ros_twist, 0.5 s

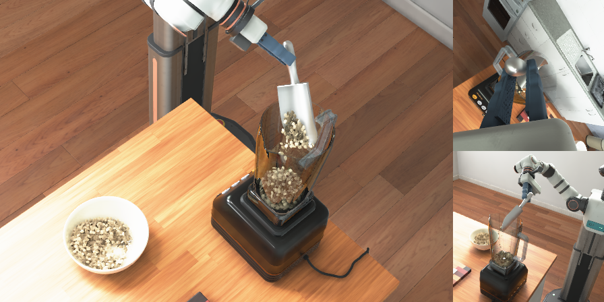R 498 -321 577, 80 36 -49, 60 -37 71, 21. Camera 1046 -1168 1661, -36 45 -82, 71 70 8

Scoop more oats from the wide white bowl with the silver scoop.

twist: {linear: {x: 0.001, y: -0.082, z: 0.021}, angular: {x: 0.71, y: -0.02, z: -0.09}}
gripper: {position: 0.000}
